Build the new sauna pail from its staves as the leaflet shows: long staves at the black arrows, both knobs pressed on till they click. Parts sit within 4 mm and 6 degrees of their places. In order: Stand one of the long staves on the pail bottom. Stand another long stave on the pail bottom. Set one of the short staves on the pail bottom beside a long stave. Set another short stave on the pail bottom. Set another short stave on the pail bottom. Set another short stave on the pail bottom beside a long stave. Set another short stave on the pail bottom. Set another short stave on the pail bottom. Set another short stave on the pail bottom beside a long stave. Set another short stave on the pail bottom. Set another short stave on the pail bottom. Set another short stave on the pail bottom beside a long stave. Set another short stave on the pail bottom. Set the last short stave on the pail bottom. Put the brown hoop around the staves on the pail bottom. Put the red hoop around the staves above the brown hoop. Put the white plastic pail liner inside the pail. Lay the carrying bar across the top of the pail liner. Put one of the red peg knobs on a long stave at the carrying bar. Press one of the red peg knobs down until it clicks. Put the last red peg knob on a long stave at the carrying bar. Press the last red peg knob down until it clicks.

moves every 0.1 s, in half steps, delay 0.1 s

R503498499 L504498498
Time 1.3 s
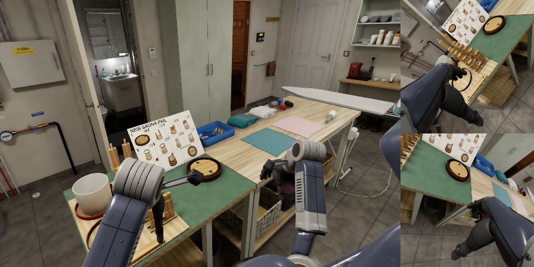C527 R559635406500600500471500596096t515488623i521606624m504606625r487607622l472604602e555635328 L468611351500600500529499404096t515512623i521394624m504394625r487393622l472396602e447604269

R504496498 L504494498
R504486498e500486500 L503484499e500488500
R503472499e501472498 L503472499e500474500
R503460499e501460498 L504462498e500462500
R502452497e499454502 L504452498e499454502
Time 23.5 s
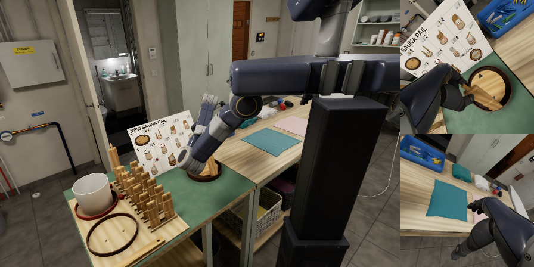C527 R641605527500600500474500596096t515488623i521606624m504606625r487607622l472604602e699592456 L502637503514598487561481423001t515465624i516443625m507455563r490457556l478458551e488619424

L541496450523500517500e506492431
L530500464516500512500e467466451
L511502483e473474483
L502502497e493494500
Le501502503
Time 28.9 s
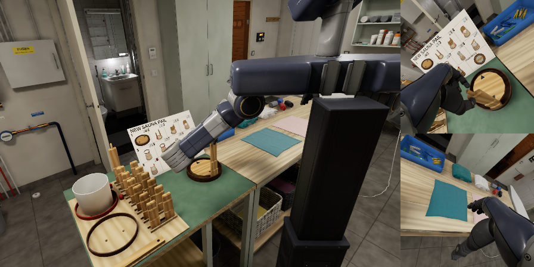C527 R641605527500600500474500596096t515488623i521606624m504606625r487607622l472604602e699592456 L508634495501600503563501422014t515473624i515433625m507457572r490460564l479461559e476605414

L410484507r500500502e491468454
L405490508500500500500m500500501
L412492508e485454472
L418494510500500500500e457398478
L414492509e449354487
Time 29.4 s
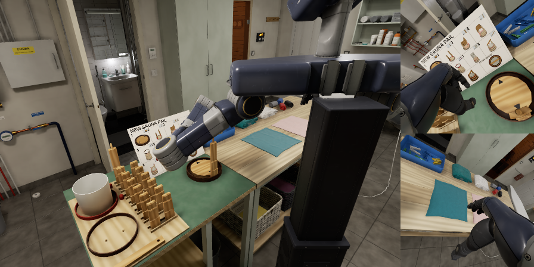C527 R641605527500600500474500596096t515488623i521606624m504606625r487607622l472604602e699592456 L484630498502600502563501422014t515473624i515432625m506457574r490460566l478461560e472595404

L406492509e465362492
L403490507500500500500e482392498
L401490503e492420497
L401490499e497444501
Re500496500 L399490495e500466500
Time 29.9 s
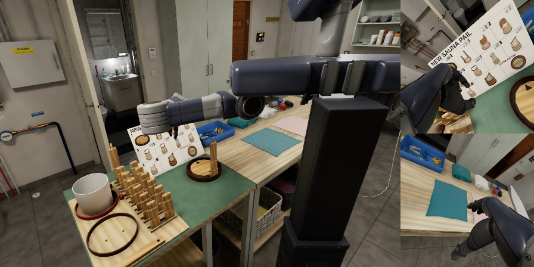C527 R641605527500600500474500596096t515488623i521606624m504606625r487607622l472604602e699592456 L460628500502600501563500422014t515473624i515432625m506457574r490460566l478461560e464563401

Re502498501 L399492491501498503500e499484502
L400492489
L403490486
L403490481500500500500
L403490477e494512513
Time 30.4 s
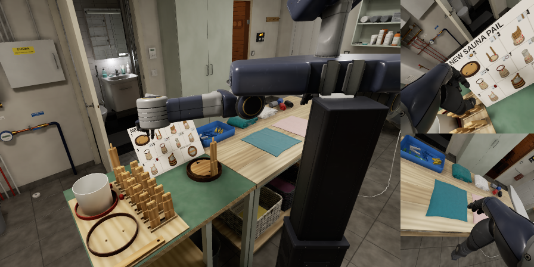C527 R641605527500600500474500596096t515488623i521606624m504606625r487607622l472604602e699592456 L432626499501600501563500423014t515473624i515432625m506457574r490460566l478461560e464559402

L403492474499500502500e495512516
L402490471e493518522
L404490472499500502500e493524529
Re496504502 L404490472e490520539
L406494473e491526551
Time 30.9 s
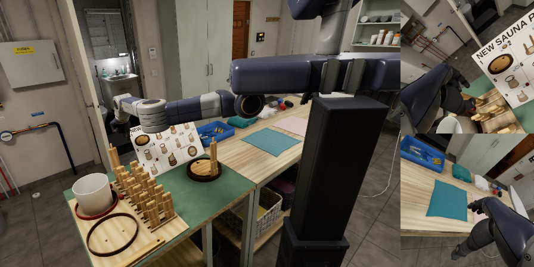C527 R641605527500600500474500596096t515488623i521606624m504606625r487607622l472604602e699591455 L404623493501600501563500423014t515473624i515432625m506457574r490460566l478461560e462563407

L413506473
L428526476
L459540483
L488542493
L500526496
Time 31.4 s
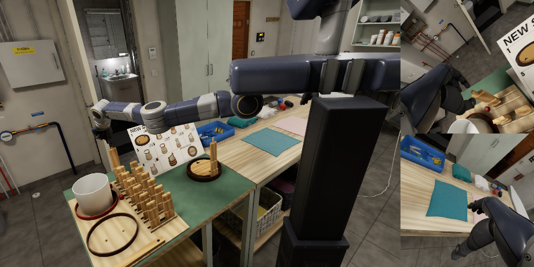C527 R641605527500600500474500596096t515488623i521606624m504606625r487607622l472604602e699592455 L383630487502600501563499422014t515473624i515432625m506457574r490460566l478461560e461571422

hold
L502496497499500502500
hold
L501498498
hold
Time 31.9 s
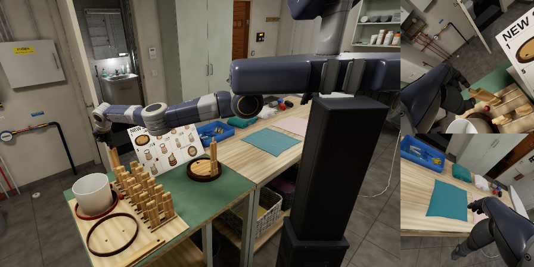C527 R641605527500600500474500596096t515488623i521606624m504606625r487607622l472604602e699592455 L383632487501600500563500423014t515473624i515432625m506457574r490460566l478461560e461573423

L503506499
L503518499499498502500
L501528498
L502530497
L502522497502500501500
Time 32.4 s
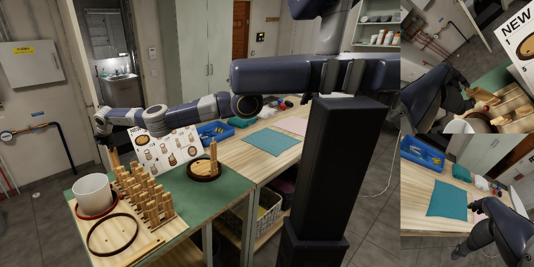C527 R641605527500600500474500596096t515488623i521606624m504606625r487607622l472604602e699592455 L383637487500600499564499423014t515473624i515432625m506457574r490460566l478461560e462575424

hold
L504500498
hold
Lt500496500i500504500
hold
Li500504500
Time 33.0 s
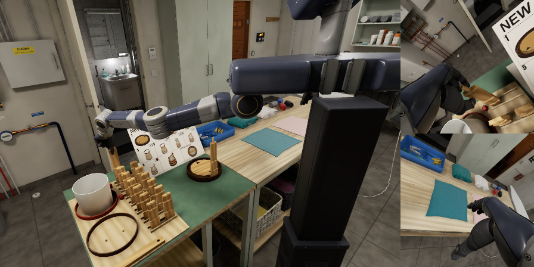C527 R641605527500600500474500596096t515488623i521606624m504606625r487607622l472604602e699592455 L383639487500600500564500423013t515473624i515433625m506457574r490460566l478461560e462577424

Lt500497500i500505500
Lt500497500
Lt500497500i500505500
Lt500497500i500505500
Lt500497500i501505500
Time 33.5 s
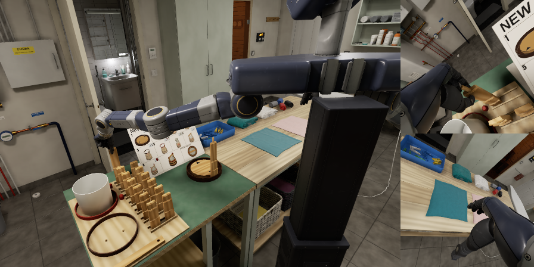C527 R641605527500600500474500596096t515488623i521606624m504606625r487607622l472604602e699592455 L383639487500600500564500423004t515467624i516440625m506457574r490460566l478461560e462577424

Lt500496500i501505500
Lt500498499i500503499
Lt501494498i501507497m500500498r500500498l500499498
Lt501492497i501508496m500500497r500500497l501500497
Lt501491497i502508497m500500497l501499497
